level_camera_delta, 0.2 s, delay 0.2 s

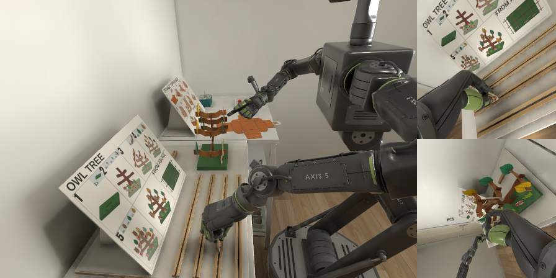R 119 323 917, -22 -26 -94, -80 60 2, 0, tips 33 78 95, 29 110 121, 5 40 64, -10 37 59, -22 37 55. L -8 497 438, -6 100 1, 99 6 -13, 0, tips 15 -41 125, 24 -54 126, 6 -54 125, -10 -40 63, -21 -39 57. Base. Camera 554, -3 44 90, 100 7 0

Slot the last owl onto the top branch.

R500500500500500500500t500501499i500499500m500500500r500500500l500500500 L499493499t502485494i498510496m499506497r500500496l501499497 B500500500
